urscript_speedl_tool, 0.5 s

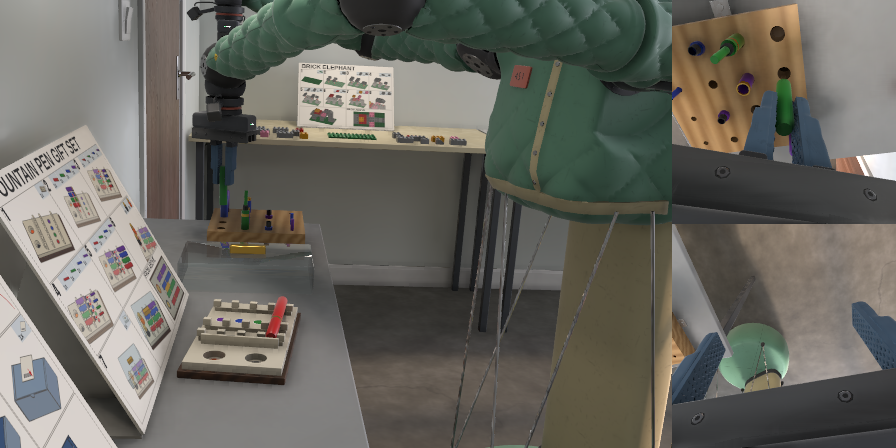R -248 117 1820, 0 100 0, -8 0 100, 110. L -197 285 1409, 0 100 0, -95 0 31, 14. Camera 422, 1 25 97, 100 -5 0

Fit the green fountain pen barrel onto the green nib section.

speedl(in_tool([0.000, 0.000, 0.000, 0.00, 0.00, 0.00]), a=5) # right
rq_move(0) # right
speedl(in_tool([0.040, -0.095, -0.088, 0.00, -0.01, -0.86]), a=5) # left
rq_move(255) # left
